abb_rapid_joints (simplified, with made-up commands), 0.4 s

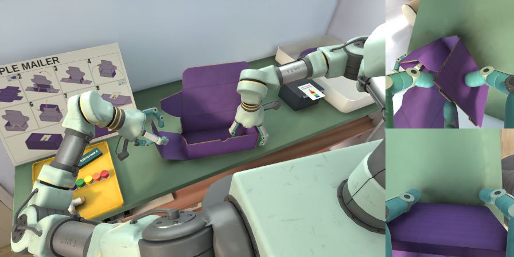R joints 92 24 -106 108 -130 100 86, 465 -108 20, 9 -14 -99, -85 51 -15, 79, tips 0 -55 147, 48 28 147, -25 19 144. L joints 39 48 -26 107 -115 102 95, 467 191 92, 8 -72 -69, 10 69 -71, 45, tips 0 31 133, 26 -15 132, -26 -15 132. Torso joints 317. Base. Camera -54 231 665, 67 -18 -73, -26 -97 0
T_ROB_R: MoveAbsJ [92.1,24.1,-105.7,108.2,-129.6,99.9,86.1], v10, fine, tool0;
T_ROB_R: g_MoveTo 79.3;
T_ROB_R: Set_thumb [0.0,-55.4,146.7];
T_ROB_R: Set_index [48.2,27.6,146.7];
T_ROB_R: Set_middle [-25.5,19.3,143.9];
T_ROB_L: MoveAbsJ [39.1,47.9,-25.5,107.4,-115.0,101.9,95.2], v10, fine, tool0;
T_ROB_L: g_MoveTo 44.7;
T_ROB_L: Set_thumb [0.0,31.0,132.9];
T_ROB_L: Set_index [26.0,-15.0,132.3];
T_ROB_L: Set_middle [-26.1,-14.9,132.3];
Set_torso [317.1];
Set_base [0.0,0.0,0.0];

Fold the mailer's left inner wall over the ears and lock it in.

T_ROB_R: MoveAbsJ [91.5,23.4,-106.5,107.6,-130.1,99.8,86.2], v10, fine, tool0;
T_ROB_R: g_MoveTo 111.4;
T_ROB_R: Set_thumb [0.0,-54.4,146.6];
T_ROB_R: Set_index [47.3,27.6,146.8];
T_ROB_R: Set_middle [-70.9,40.5,143.1];
T_ROB_L: MoveAbsJ [43.6,43.8,-26.6,114.0,-119.1,101.7,104.2], v150, fine, tool0;
T_ROB_L: g_MoveTo 44.6;
T_ROB_L: Set_thumb [0.0,30.2,132.6];
T_ROB_L: Set_index [26.2,-15.3,132.4];
T_ROB_L: Set_middle [-26.4,-15.0,132.4];
Set_base [0.0,0.1,0.0];
